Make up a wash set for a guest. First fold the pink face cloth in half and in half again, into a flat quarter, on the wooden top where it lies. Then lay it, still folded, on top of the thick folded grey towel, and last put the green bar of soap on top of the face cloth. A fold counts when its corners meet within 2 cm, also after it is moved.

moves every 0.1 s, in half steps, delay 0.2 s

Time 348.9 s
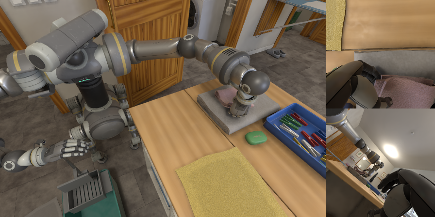C548 R427636315578560517559420513045t512511604i518568605m503568605r489569602l477570592e308601315 L573622358530558576521419554033t513483605i518438605m503438605r490438602l477436592e528582402

L488490470489500504500t500502500i500498500m500498500r500499500l500499500
L489486471482500506500t500505500i500495500m500496500r500496500l500496500
L495484473479498507500t500502500i500498500m500499500r500498500l500499500
L507486478475492506500t500504500i500496500m500496500r500495500l500496500
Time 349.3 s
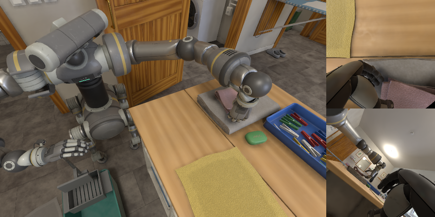C548 R427636315578560517559420513045t512511604i518568605m503568605r489569602l477570592e308601315 L571620351529564572523423559041t512487605i518434605m503434605r490434602l477432592e527581399

L515488481472486503500t500507500i500494500m500493500r500493500l500494500
L519488482470484502500t500510500i500491500m500490500r500491500l501492499
L519488482470484502500t500510500i500490500m500490500r500490500l501492498
L519490482470486502500l500494498
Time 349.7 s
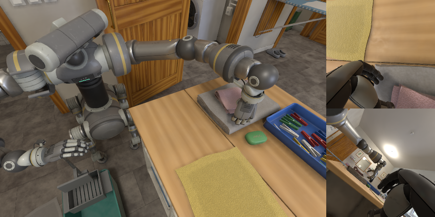C548 R427636315578560517559420513045t512511604i518568605m503568605r489569602l477570592e308601315 L572618346521577560521437575053t512493605i518428605m503428605r489427603l476425592e527581399

L521490483472486503500
L521492483472484503500
L522496482472484501500
L525500484472482496500
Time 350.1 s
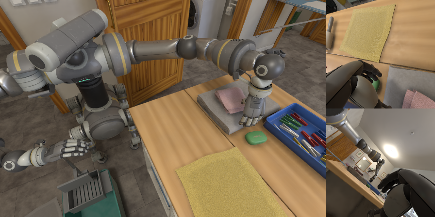C548 R427636315578560517559420513045t512511604i518568605m503568605r489569602l477570592e308601315 L576616342514589543513455589069t512502605i518420605m503420605r489419603l477419589e527582401

L528504487474480495500
L530508488475480493500
L530510488475480493500
L528510487475480493500
